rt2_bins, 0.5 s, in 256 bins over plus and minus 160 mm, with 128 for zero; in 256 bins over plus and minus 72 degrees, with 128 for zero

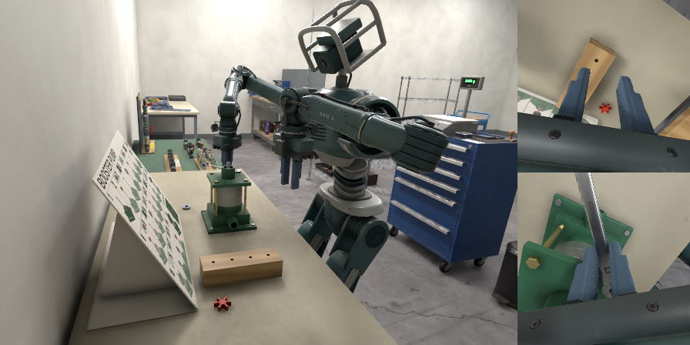R 390 -141 181, 1 -1 -100, -79 -61 0, 13. L 310 271 252, -1 0 -100, -29 96 0, 31. Base. Camera 638 1021 523, -29 -91 -29, -95 29 4

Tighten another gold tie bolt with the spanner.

0 110 119 128 128 128 80 254 128 128 128 128 128 128 184 128 128 128
